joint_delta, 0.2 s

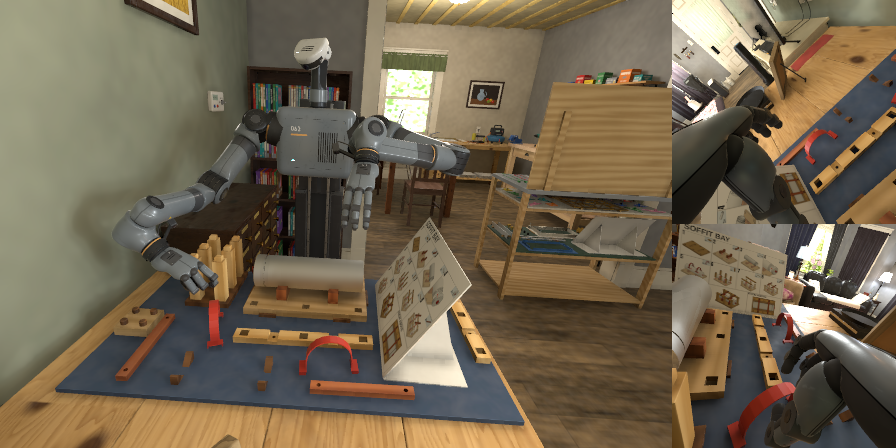R joints 35 26 -3 63 77 -90 -51, 606 -215 855, -26 32 -91, 48 86 17, 23, tips 17 18 108, 26 72 109, 6 44 75, -13 40 67. L joints 44 68 -41 132 50 -81 62, 540 160 1057, -1 1 -100, -99 10 1, 96, tips 16 23 117, 30 -116 117, 6 -117 119, -19 -117 115. Torso joints 682. Base. Camera 1332 159 1322, -94 -5 -34, -7 100 5

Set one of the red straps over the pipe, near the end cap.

R542495453464487480385499t500501499i500499500m500500500 L500500500500501500500500t500501500i500499499r500500500 B500500500
